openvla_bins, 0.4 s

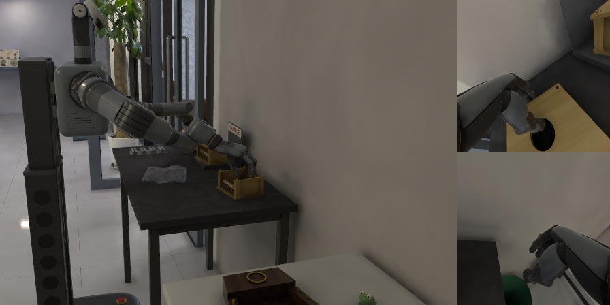R 58 67 1586, 33 89 31, 89 -19 -41, 36, tips 17 20 123, 26 73 125, 6 73 124, -15 73 121. L -151 -44 2454, 4 98 21, -95 11 -30, 42, tips 17 -16 124, 26 -75 125, 6 -75 124, -15 -74 121. Base. Camera 1460, 2 -96 -26

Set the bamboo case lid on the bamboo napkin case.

128 128 128 128 128 128 95 128 128 128 128 128 128 128 128 128 128 128 128 128 128 128 128 128 128 66 129 116 126 127 136 127 128 130 127 128 128 128 128 128 128
